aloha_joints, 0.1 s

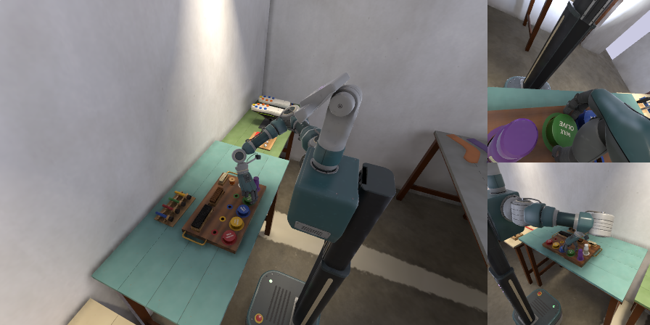R joints 76 62 -109 107 115 -68 -109, 337 -193 857, 0 3 -100, -77 63 2, 54, tips 16 12 125, 25 81 126, 5 82 126, -10 43 56, -22 41 51. Torso joints 753. Base. Camera 84 564 1754, 28 -71 -64, -92 -39 3
[1.327, 1.078, -1.900, 1.867, 2.001, -1.184, -1.897, 0.56, 0.016, 0.012, 0.125, 0.025, 0.081, 0.126, 0.005, 0.082, 0.126, -0.010, 0.043, 0.056, -0.022, 0.041, 0.051, 0.753, 0.000, 0.000, 0.000]

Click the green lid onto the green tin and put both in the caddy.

[1.380, 1.080, -1.889, 1.889, 2.029, -1.182, -1.838, 0.76, 0.015, 0.002, 0.125, 0.024, 0.090, 0.126, 0.006, 0.092, 0.126, -0.010, 0.041, 0.062, -0.022, 0.040, 0.055, 0.753, 0.000, 0.000, 0.000]
